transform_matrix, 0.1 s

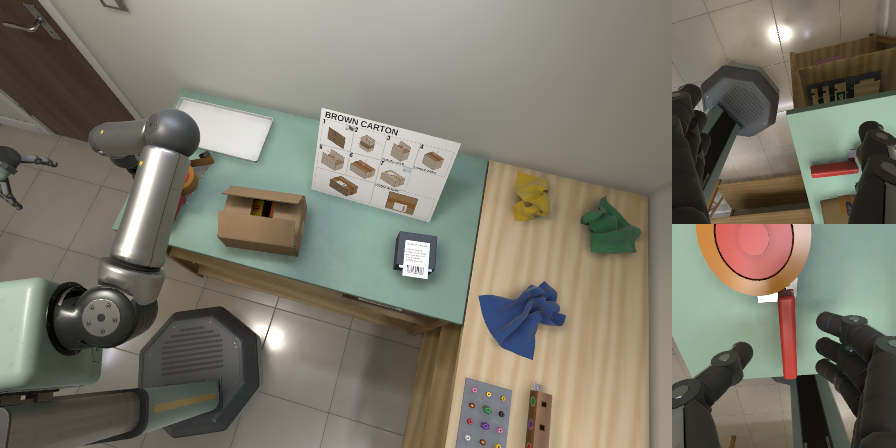R 511 -155 123, 1 -1 -100, -40 -92 1, 53, tips 0 -36 145, 23 35 146, 0 35 147, -23 35 147. L 535 178 228, -4 -3 -100, 76 -65 -1, 126, tips 0 75 145, 23 -74 146, 0 -74 147, -23 -74 146. Base. Camera -72 -624 1224, 34 -4 -94, -13 -99 0
right matrix: 0.918 -0.397 0.007 0.511 -0.397 -0.918 -0.009 -0.155 0.010 0.005 -1.000 0.123; gripper: 0.053; thumb: 0.000 -0.036 0.145; index: 0.023 0.035 0.146; middle: 0.000 0.035 0.147; ring: -0.023 0.035 0.147
left matrix: 0.645 0.763 -0.042 0.535 0.762 -0.646 -0.029 0.178 -0.050 -0.014 -0.999 0.228; gripper: 0.126; thumb: 0.000 0.075 0.145; index: 0.023 -0.074 0.146; middle: 0.000 -0.074 0.147; ring: -0.023 -0.074 0.146
base: 0.000 0.000 0.000

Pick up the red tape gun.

right matrix: 0.911 -0.413 0.006 0.506 -0.413 -0.911 -0.010 -0.155 0.010 0.006 -1.000 0.083; gripper: 0.046; thumb: 0.000 -0.031 0.145; index: 0.023 0.030 0.146; middle: 0.000 0.030 0.147; ring: -0.023 0.030 0.147
left matrix: 0.645 0.763 -0.043 0.535 0.763 -0.646 -0.029 0.178 -0.050 -0.014 -0.999 0.228; thumb: 0.000 0.076 0.145; index: 0.023 -0.073 0.147; middle: 0.000 -0.074 0.146
base: 0.000 0.000 0.001
